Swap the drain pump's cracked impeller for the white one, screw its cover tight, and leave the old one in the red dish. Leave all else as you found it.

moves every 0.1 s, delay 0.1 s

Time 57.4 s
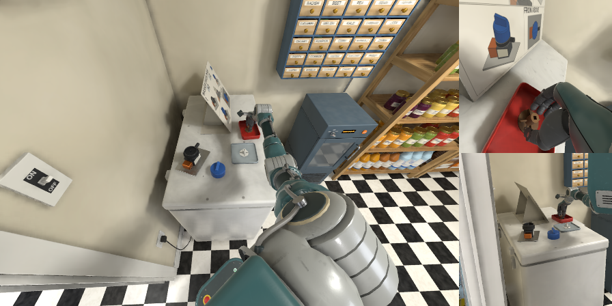C551 R531657430493600503492496600032t514523625i521571626m504571625r487571622l472573609e543612321 E460550

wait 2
R500493498
R500487498
R500476496501500500500
R498470492503500500500
R495473478509500499500
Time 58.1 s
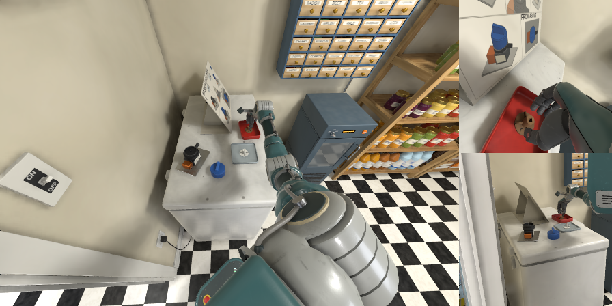C551 R531649429493600505492494600032t514523625i521570625m504571625r487571622l472573609e545612320 E460550

R492483463515499498500i500501500
R491490451519499497500
R491492446520499497500
R490495444517498498500e506533437
R490497445513498498500t501499500r500501500l500501500
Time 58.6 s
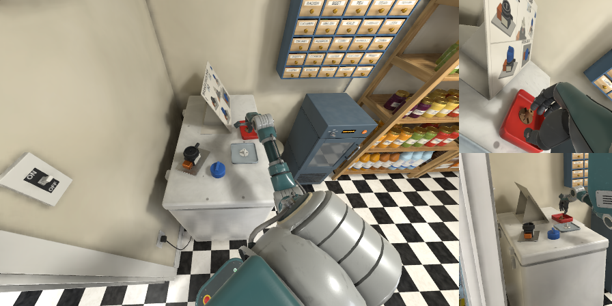C551 R527643410497595532490468594032t514523625i521571625m504571625r487571622l472573609e551628299 E460550

R490498447508498499500
R491499448504498499500
R492499452501498500500
R492500457499498500500
R494500469498498500500
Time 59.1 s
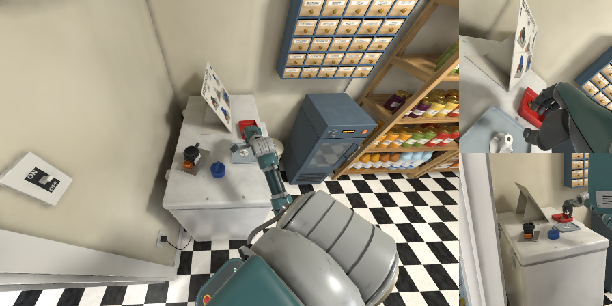C551 R522641384497591542486458590033t515522625i521571625m504571625r487572622l472574609e552638269 E460550

R496501480
R498500490
hold
hold
hold
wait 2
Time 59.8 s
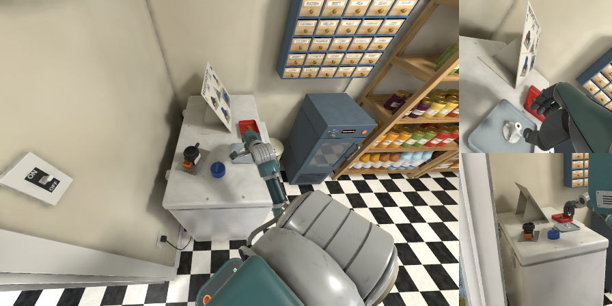C551 R521642379497592540485460590033t515522625i521571625m504571625r487572622l472574609e553638265 E460550

R500500499
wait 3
R499501500498502500500
R499503501495504500500
R498506504491507501500
R499508506487509501500t500501500r500499500l500499500
R498510508484512501500
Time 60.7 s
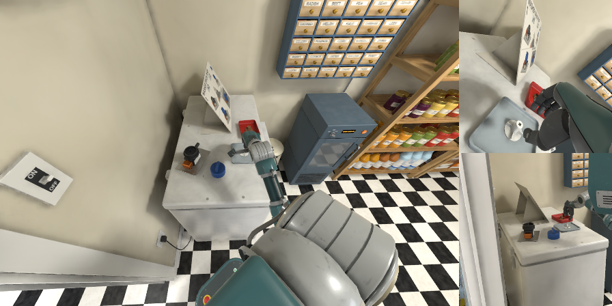C551 R521644380498595532492468594033t515522625i521571625m504571625r487572622l472574609e547639271 E460550

R499510508483513501500i500499500
R499511508483513501500
R499511507484512501500t500502500r500499500
R499514505488509500500t500501500m500499500
R500517502493505500500t500502500i500499500l500499500
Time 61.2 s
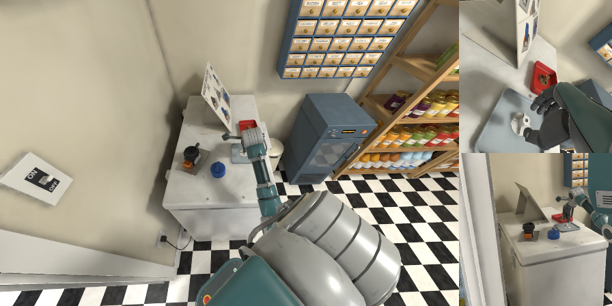C551 R521650383500600506512494599032t515523625i521570625m504571625r487571622l472573609e538637283 E460550

R500517499t499500500
R500513499t499503500i500497500m500497500r500497500l500497500
Rt500505500i500495500m500495500r500495500l500495500
R500502499t500506500i500495500m500495500r500495500l501495500
Rt500505500i500495500m500495500r500495500l501495500
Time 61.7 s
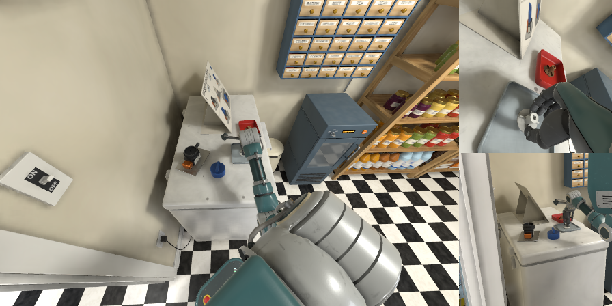C551 R521657383500600499516501599025t515527625i521567625m504568625r487568622l472570609e536637284 E460550

Rt500505500i500495500m500495500r500495500l500495500
Rt500505500i500495500m500495500r500495500l500495500
Rt500505500i500494500m500495500r500495500l500495500
Rt500500499i500499500m500495500r500495500l500495500
Rt500500499m500494499r500495500l500495500
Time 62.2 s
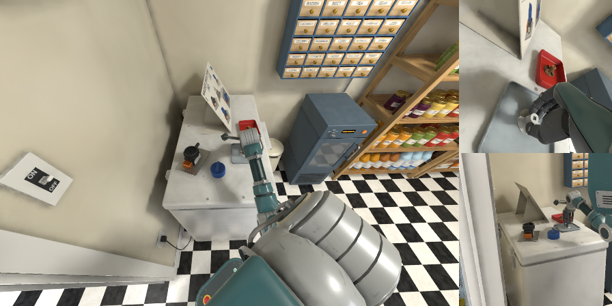C551 R521657383500600500516500599012t515533625i521561626m504560626r487560622l472562609e536637284 E460550

Rt500506499i499496499m500499500r500494500l500494500
Rt501512497i499493498m500500499
Rt500510498i500495499m500501500
Rm500499499
R500495499i500494498
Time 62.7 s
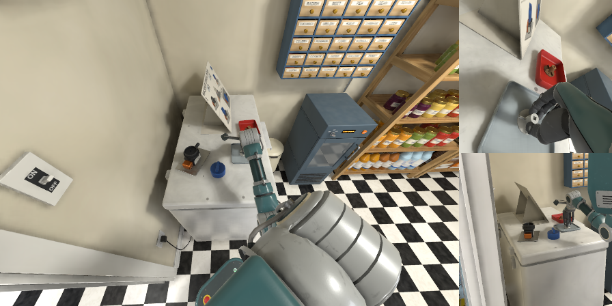C551 R521657383500600500516500599011t515534625i521560626m504559626r487553622l472555609e536637284 E460550

R500489499t501508498
R500479499
R500473498
R500475499t501509498
R500483499
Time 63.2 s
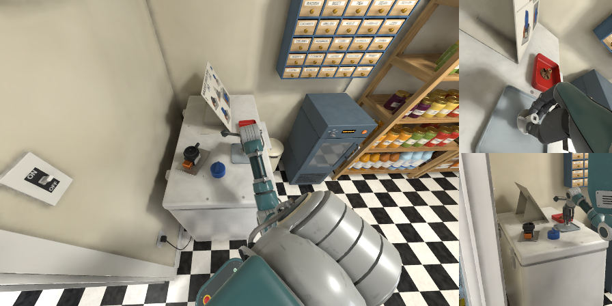C551 R521649383500600500516500599011t515533625i522560626m504559626r487553622l472555609e536636287 E460550

R500491499m501498499
Ri499493498
Rm500497499
Rt502509497
R499499498
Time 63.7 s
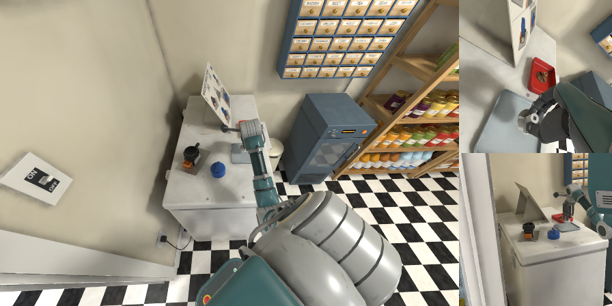C551 R521646383500600500516500599011t515534625i521560626m504559626r487553622l472555609e536636288 E460550

R495498498502498500500t502510497
R490495496504496500500
R483490494506492500500
R475485492509487501500
R465480490513482501500i499492498
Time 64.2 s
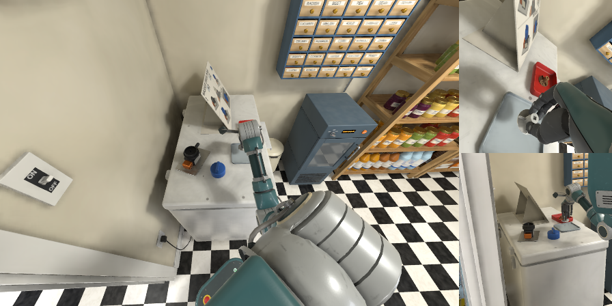C551 R516643382500600506508494600010t515534625i521560626m504559625r487553622l472555609e536637286 E460550

R457477488516479501500
R452475488516477501500
R451477488514476501500
R449480489509474500500
R447484489503473498500
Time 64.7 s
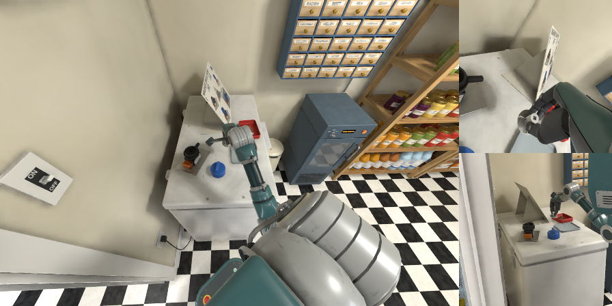C551 R495633379493596528475472592010t515534625i521560626m504559625r487553622l472555609e538638282 E460550

R445489491496473495500
R444493491490473493500
R445496492486473491500
R449498493485475490500
R459504494487479491500t500510497i500492497
